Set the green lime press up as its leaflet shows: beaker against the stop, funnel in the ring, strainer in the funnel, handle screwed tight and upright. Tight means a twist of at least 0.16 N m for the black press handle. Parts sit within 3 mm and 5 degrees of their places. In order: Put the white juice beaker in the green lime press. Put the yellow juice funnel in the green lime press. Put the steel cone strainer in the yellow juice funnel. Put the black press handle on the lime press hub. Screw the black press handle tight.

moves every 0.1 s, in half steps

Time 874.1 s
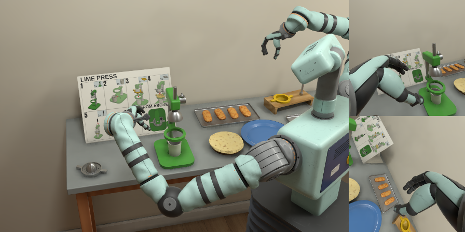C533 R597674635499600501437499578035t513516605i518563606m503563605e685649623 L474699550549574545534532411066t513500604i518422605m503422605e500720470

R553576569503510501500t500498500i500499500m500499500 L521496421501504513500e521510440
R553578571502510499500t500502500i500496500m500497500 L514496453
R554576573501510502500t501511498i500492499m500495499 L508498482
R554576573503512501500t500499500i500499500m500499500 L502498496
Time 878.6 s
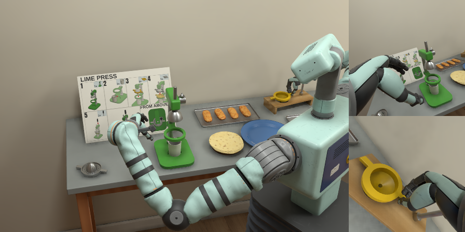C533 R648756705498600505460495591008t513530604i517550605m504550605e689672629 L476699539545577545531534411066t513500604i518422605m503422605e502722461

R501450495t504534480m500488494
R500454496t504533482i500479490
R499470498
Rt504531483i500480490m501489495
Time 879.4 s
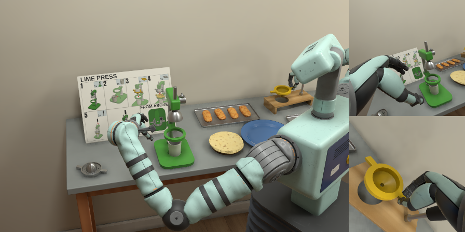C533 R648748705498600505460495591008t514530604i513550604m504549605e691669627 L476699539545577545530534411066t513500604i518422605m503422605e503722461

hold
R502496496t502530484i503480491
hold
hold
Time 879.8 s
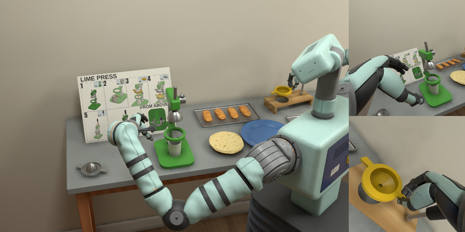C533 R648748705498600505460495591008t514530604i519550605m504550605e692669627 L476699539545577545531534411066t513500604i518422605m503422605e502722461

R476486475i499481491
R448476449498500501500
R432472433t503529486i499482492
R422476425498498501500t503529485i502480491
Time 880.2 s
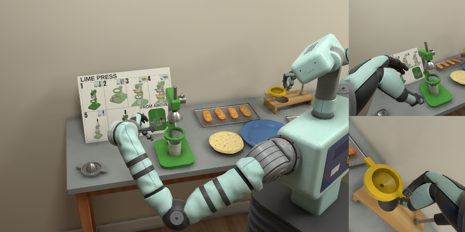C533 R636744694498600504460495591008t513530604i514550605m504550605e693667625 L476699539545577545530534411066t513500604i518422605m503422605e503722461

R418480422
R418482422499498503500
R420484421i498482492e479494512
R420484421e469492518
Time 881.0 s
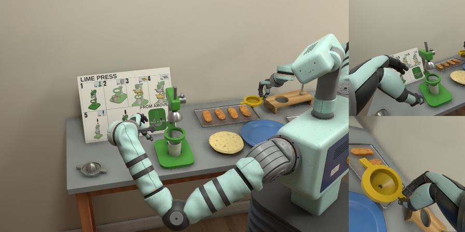C533 R599738660494600503458495591008t512530604i515550604m504550605e682665631 L476699539545577545531534411066t513500604i518422605m503422605e503722461

R420486421t505530484i502479490m500488494
R420486421498498501500
R421484423498498504500
R421484423
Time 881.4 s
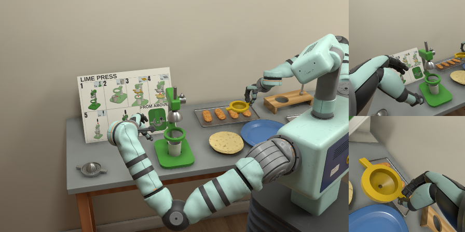C533 R581735643493600502458495591008t513530604i516550605m504550605e665664636 L476699539545577545531534411066t513500604i518422605m503422605e502722461

R418486422498498501500
R418486422498498501500
R421484423498498504500
R421484423t504531483
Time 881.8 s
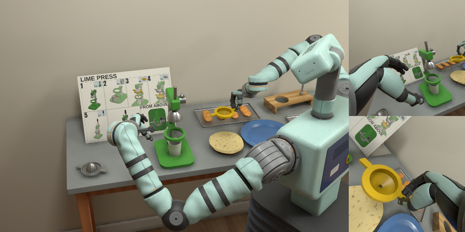C533 R563733626492600501457496590008t513530604i516550605m504550605e642663637 L476700539545577545531534411066t513500604i518422605m503422605e502722461

R419484424
R419486424499498503500
R420486426
R420486429
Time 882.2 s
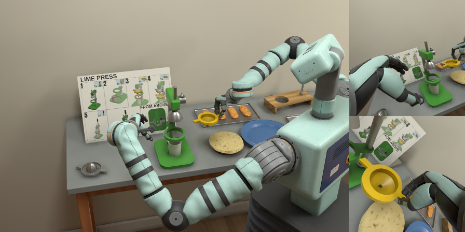C533 R544730610492600501456496590008t513530604i516550605m504550605e619662630 L476700539545577545531534411066t513500604i518422605m503422605e503722460

R420490438
R421492451
R427496470
R433500488
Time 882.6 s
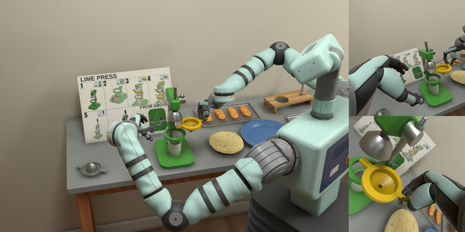C533 R526730600492600500456496590008t513530604i516550605m504550605e602663619 L476700539545577545531534411066t513500604i518422605m503422605e503722460

R441504495
R450508494
R460514495
R467518496
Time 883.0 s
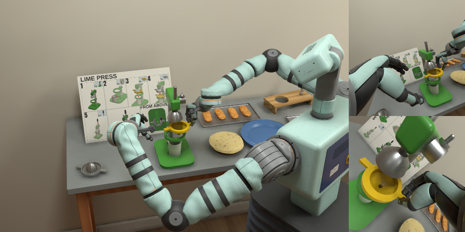C533 R515733598492600500456496590008t513530604i516550605m504550605e594668612 L476700539545577545531534411066t513500604i518422605m503422605e503722460

R477520497
R487520498
R496512500
hold
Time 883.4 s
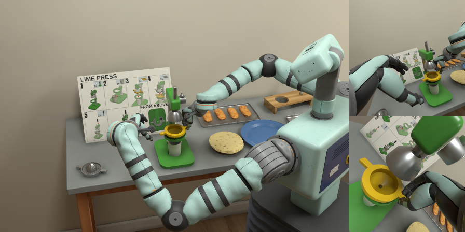C533 R512737598491600500456496590008t513530604i516550605m504550605e591672609 L476700539545577545531534411066t513500604i518422605m503422605e503722460

hold
hold
R503498501
hold
R504498500500502500500
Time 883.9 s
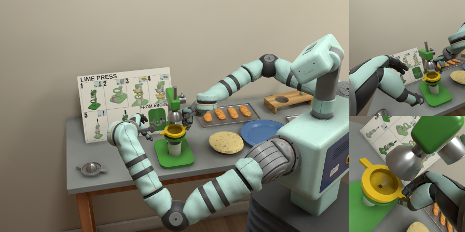C533 R512737598491600500456496590008t513530604i516550605m504550605e591672609 L476700539545577545531534411066t513500604i518422605m503422605e503722460

R504496500500506500500
R504496500500510500500
R504496500500510500500
R504496500501508502500
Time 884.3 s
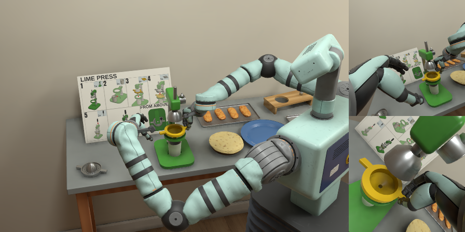C533 R512737598491600501462496592008t513530604i516550605m504550605e590672608 L476699539545577545531534411066t513500604i518422605m503422605e503722460

R504498500501508502500
R503498501500508500500
R504496502500510500500
R504496500500510500500
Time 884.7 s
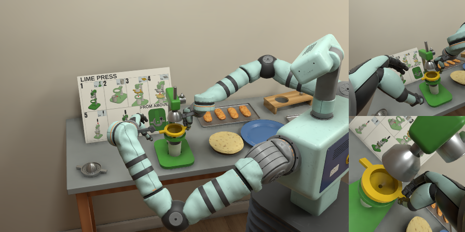C533 R512737598491600502468495595008t513530604i516550605m504550605e589672606 L476700539545577545531534411066t513500604i518422605m503422605e503722461

R504496500500508500500
R504496500500506500500
hold
hold
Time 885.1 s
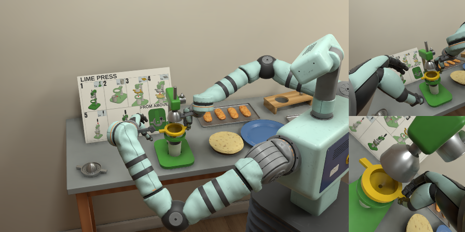C533 R512737598492600502472496596008t513530604i516550605m504550605e588672605 L476699539545577545531534411066t513500604i518422605m503422605e503722460

hold
hold
R504498502
R505498504
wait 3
R503496498
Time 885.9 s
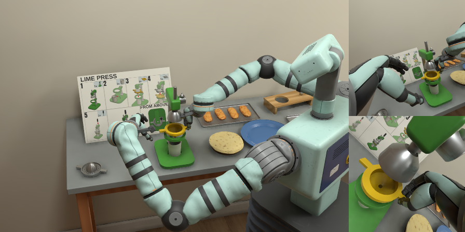C533 R513737599492600502472496596008t513530604i516550605m504550605e588672606 L476699539545577545531534411066t513500604i518422605m503422605e503722460

R502496496
hold
R503498498
R504502500
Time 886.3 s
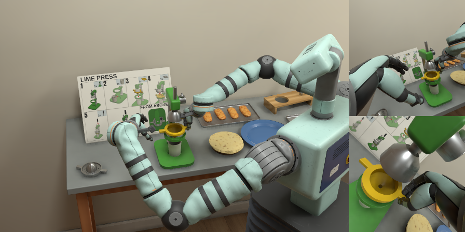C533 R512737598492600502472496596008t513530604i516550605m504550605e588672605 L476700539545577545531534411066t513500604i518422605m503422605e503722460

R504506500501500502500
R504508500
R504508500
R503506498
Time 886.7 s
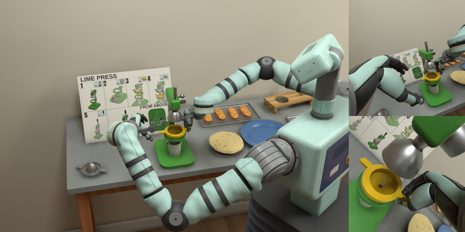C533 R513739598491600503472495596008t513530604i516550605m504550605e588673605 L476699539545577545531534411066t513500604i518422605m503422605e503722461

R502506499
R503504501
R504500500501500502500
hold
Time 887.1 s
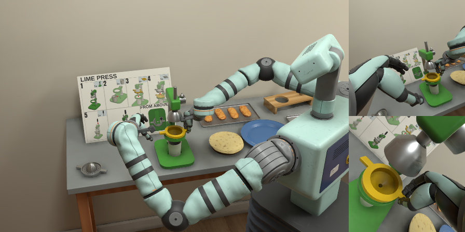C533 R513741598491600503472495596008t513530604i516550605m504550605e588674605 L476699539545577545531534411066t513500604i518422605m503422605e503722460

hold
Rt502524489i500483493m500491496
Rt501509497i501494498m500497499
Rt500499500i501500500m500501500
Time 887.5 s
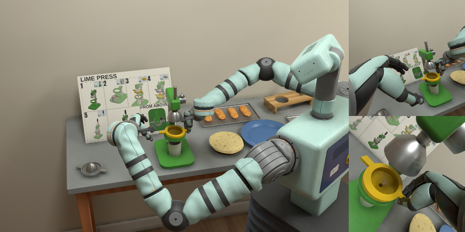C533 R513741598490599503472494596009t513529604i515551605m504550605e588674605 L476700539545577545531534411066t513500604i518422605m503422605e503722461

Rt500499500i501501500m500501500
Rt500499500i499502500m500502500
Rt500498500i499502500m500502500
Rt500494500i500506500m500506500
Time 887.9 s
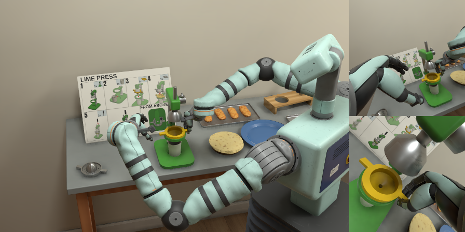C533 R513741598490599503472494596014t513527604i516553605m504553605e588674605 L476700539545577545531534411066t513500604i518422605m503422605e503722461

R503496501t500492500i501507500
Rt500495500i501504500m499504500
Ri501500500
Ri501499500
